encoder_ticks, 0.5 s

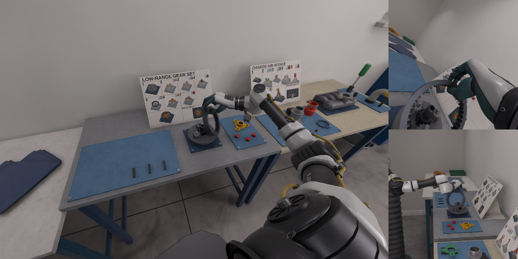R joints 18 60 78 130 -55 -71, 538 -426 194, 53 47 -71, 53 46 71, 10, tips 15 32 124, 24 56 125, 6 57 124, -10 43 56, -22 42 51. Torso joints 401. Base. Head -33 43. Camera 67 -53 640, 60 -39 -69, -54 -84 0
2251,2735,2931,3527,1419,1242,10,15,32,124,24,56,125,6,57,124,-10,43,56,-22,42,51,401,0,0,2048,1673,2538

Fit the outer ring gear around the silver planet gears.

2271,2697,2893,3484,1383,1227,0,18,68,107,23,49,122,5,50,122,-11,43,56,-22,42,51,401,0,0,2048,1674,2538
